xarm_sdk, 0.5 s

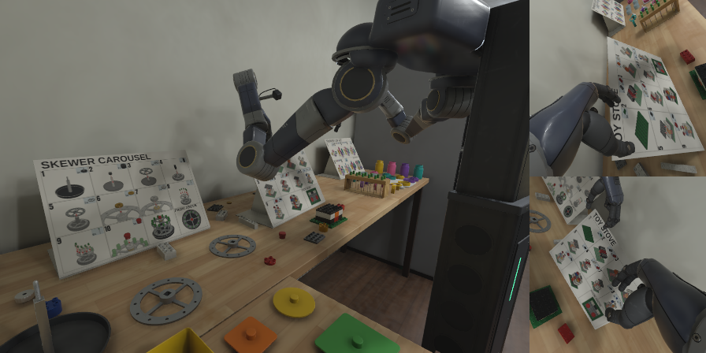R 456 -95 354, 0 0 -100, 68 74 0, 38, tips 15 20 125, 24 73 126, 6 73 126, -10 40 66, -22 39 59. L 526 182 293, 2 0 -100, -56 83 -1, 74, tips 15 -3 125, 24 -91 126, 6 -92 125, -10 -40 66, -21 -39 59. Base. Camera -285 678 373, 83 -52 -21, -53 -85 2
right.set_servo_cartesian([455.8, -94.8, 353.7, -179.8, 0.0, 137.4])
right.set_gripper_position(337)
right.move_thumb(14.7, 20.2, 124.5)
right.move_index(23.8, 73.4, 125.6)
right.move_middle(6.2, 73.0, 125.5)
right.move_ring(-10.2, 40.0, 65.8)
right.move_little(-21.6, 38.7, 59.2)
left.set_servo_cartesian([525.8, 181.7, 292.5, -179.7, 0.8, -145.9])
left.set_gripper_position(652)
left.move_thumb(14.9, -2.5, 124.5)
left.move_index(23.6, -90.9, 125.6)
left.move_middle(6.2, -91.5, 125.3)
left.move_ring(-9.6, -40.0, 66.0)
left.move_little(-21.2, -39.1, 59.5)
base.move(0.0, 0.0, 0.0)

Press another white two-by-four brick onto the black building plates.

right.set_servo_cartesian([455.9, -94.9, 353.6, -179.7, 0.1, 137.4])
right.set_gripper_position(338)
right.move_thumb(14.7, 20.3, 124.5)
right.move_index(23.8, 73.3, 125.6)
right.move_ring(-10.3, 40.8, 64.9)
right.move_little(-20.9, 38.8, 58.4)
left.set_servo_cartesian([568.8, 266.7, 252.2, -179.6, 0.5, -130.9])
left.set_gripper_position(657)
left.move_thumb(14.7, -2.0, 124.5)
left.move_index(23.6, -90.7, 125.7)
left.move_middle(7.0, -91.6, 125.3)
left.move_ring(-9.6, -39.9, 65.6)
left.move_little(-21.0, -39.1, 59.7)
